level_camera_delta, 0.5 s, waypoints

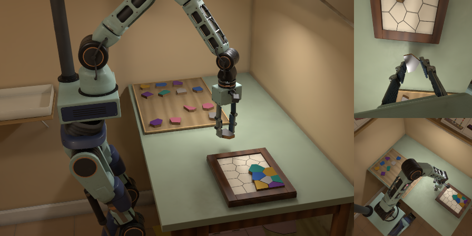R 159 816 1450, -1 100 1, -85 0 -52, 46. Base. Camera 907, -1 47 89, 100 3 0

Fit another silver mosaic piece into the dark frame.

R591507387499532499495 B500500500
